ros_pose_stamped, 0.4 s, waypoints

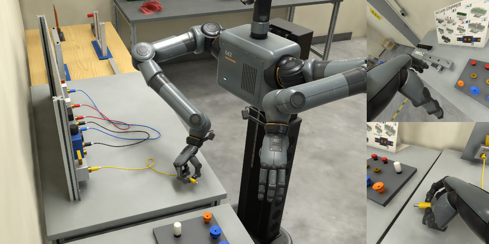R 412 75 35, 3 50 -86, 97 -22 -10, 1, tips 16 32 107, 25 56 109, 6 44 68, -13 40 60. L 441 435 303, 0 0 -100, -71 -71 0, 96, tips 17 13 122, 29 -106 123, 6 -107 125, -18 -107 121. Base. Camera 1175 1002 1075, -52 -66 -54, -79 61 2
right_pose: {position: {x: 0.4116, y: 0.0746, z: 0.0349}, orientation: {x: -0.763, y: -0.591, z: -0.171, w: 0.196}}
right_gripper: {position: 0.0014}
right_thumb: {thumb_x: 0.0160, thumb_y: 0.0321, thumb_z: 0.1073}
right_index: {index_x: 0.0248, index_y: 0.0563, index_z: 0.1092}
right_middle: {middle_x: 0.0056, middle_y: 0.0438, middle_z: 0.0676}
right_ring: {ring_x: -0.0133, ring_y: 0.0403, ring_z: 0.0595}
left_pose: {position: {x: 0.4411, y: 0.4349, z: 0.3031}, orientation: {x: 0.924, y: -0.383, z: -0.002, w: 0.001}}
left_gripper: {position: 0.0960}
left_thumb: {thumb_x: 0.0169, thumb_y: 0.0126, thumb_z: 0.1220}
left_index: {index_x: 0.0291, index_y: -0.1060, index_z: 0.1235}
left_middle: {middle_x: 0.0056, middle_y: -0.1069, middle_z: 0.1246}
left_ring: {ring_x: -0.0180, ring_y: -0.1070, ring_z: 0.1210}
base: {forward: 0.0000, left: 0.0000, turn_left: 0.000}

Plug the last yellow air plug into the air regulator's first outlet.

right_pose: {position: {x: 0.4136, y: 0.0694, z: 0.0409}, orientation: {x: -0.775, y: -0.577, z: -0.176, w: 0.191}}
right_gripper: {position: 0.0000}
right_thumb: {thumb_x: 0.0184, thumb_y: 0.0394, thumb_z: 0.1041}
right_index: {index_x: 0.0238, index_y: 0.0497, index_z: 0.1058}
right_middle: {middle_x: 0.0056, middle_y: 0.0438, middle_z: 0.0637}
right_ring: {ring_x: -0.0132, ring_y: 0.0412, ring_z: 0.0575}
left_pose: {position: {x: 0.4410, y: 0.4348, z: 0.3030}, orientation: {x: 0.924, y: -0.383, z: -0.002, w: 0.001}}
